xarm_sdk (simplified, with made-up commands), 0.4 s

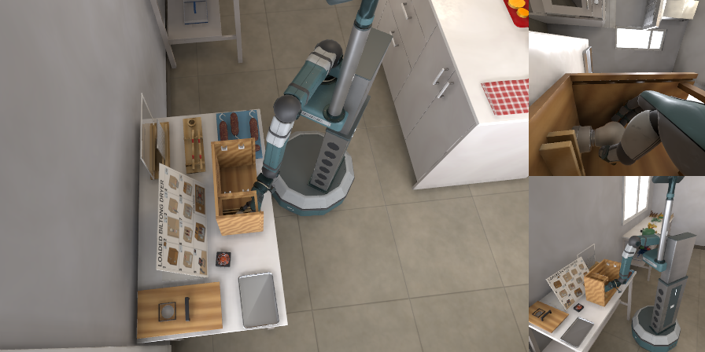R 109 663 858, 46 71 -54, -53 71 47, 44, tips 15 17 124, 21 76 125, 4 76 125. Base. Camera -190 1060 2426, 18 -36 -92, -89 -46 1
arm.set_servo_cartesian([109.2, 663.2, 858.3, 138.6, 44.4, -174.9])
arm.set_gripper_position(394)
arm.move_thumb(14.8, 16.6, 124.5)
arm.move_index(21.4, 76.1, 125.1)
arm.move_middle(3.8, 75.9, 125.0)
base.move(0.0, 0.0, 0.0)

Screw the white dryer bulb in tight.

arm.set_servo_cartesian([110.6, 665.0, 859.4, 145.4, 33.1, -173.4])
arm.set_gripper_position(326)
arm.move_thumb(14.9, 17.5, 124.4)
arm.move_index(21.4, 69.0, 125.0)
arm.move_middle(4.4, 68.3, 125.1)
base.move(0.1, 0.0, 0.0)
